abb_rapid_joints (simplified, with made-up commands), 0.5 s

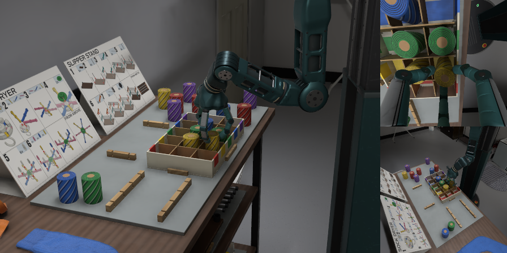R joints -12 -10 130 -36 -99 -128, 335 -12 100, 0 0 -100, -60 80 0, 41, tips 0 -28 152, 26 15 152, -26 15 152. Torso joints 718. Base. Camera 341 1418 729, 4 -92 -39, -100 -3 -2
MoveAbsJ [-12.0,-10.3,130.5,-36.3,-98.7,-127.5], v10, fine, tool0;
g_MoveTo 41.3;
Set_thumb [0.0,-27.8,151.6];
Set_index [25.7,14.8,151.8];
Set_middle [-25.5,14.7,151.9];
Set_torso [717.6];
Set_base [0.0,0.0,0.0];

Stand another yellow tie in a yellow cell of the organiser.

MoveAbsJ [-11.9,-11.6,127.8,-36.0,-95.4,-125.1], v40, fine, tool0;
g_MoveTo 47.1;
Set_thumb [0.0,-31.2,152.0];
Set_index [28.5,16.6,152.2];
Set_middle [-28.2,16.4,152.3];
Set_base [-0.1,0.0,0.0];
